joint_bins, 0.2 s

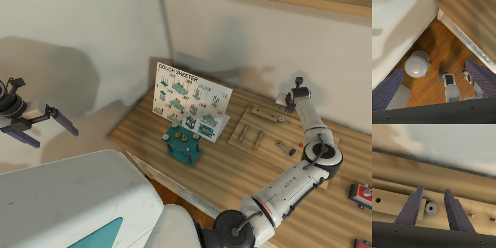R joints 91 78 -108 53 -92 51 25, 474 -770 77, 32 -33 -89, -71 -70 0, 43. L joints 131 31 -114 73 123 -99 37, 509 223 348, 0 0 -100, 0 -100 0, 128. Torso joints 392. Base. Camera 44 -180 890, 54 -8 -84, -30 -95 -10

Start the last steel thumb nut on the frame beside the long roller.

121 124 127 122 135 121 125 86 128 128 128 128 128 128 128 255 128 128 128 128
